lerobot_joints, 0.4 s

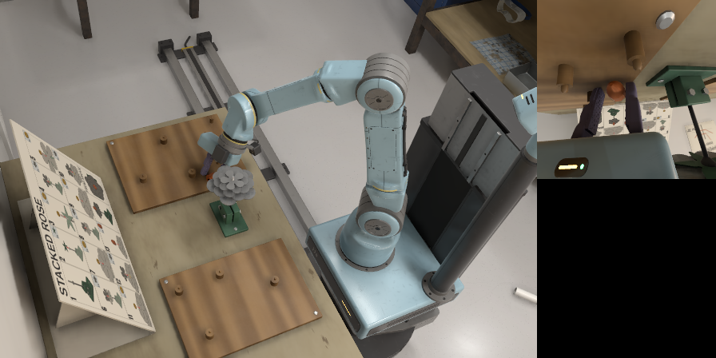R joints 41 9 0 121 28 53 -110, 431 -200 18, 46 24 -86, -44 90 2, 32. Torso joints 290. Camera 799 595 1166, -34 -52 -79, -90 41 11
{"j1.pos": 41.1, "j2.pos": 9.4, "j3.pos": 0.1, "j4.pos": 121.4, "j5.pos": 28.3, "j6.pos": 52.8, "j7.pos": -110.0, "grip.pos": 44, "t1.pos": 290.2}

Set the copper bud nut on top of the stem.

{"j1.pos": 41.1, "j2.pos": 9.8, "j3.pos": 0.1, "j4.pos": 121.1, "j5.pos": 28.4, "j6.pos": 52.7, "j7.pos": -110.1, "grip.pos": 44, "t1.pos": 290.2}
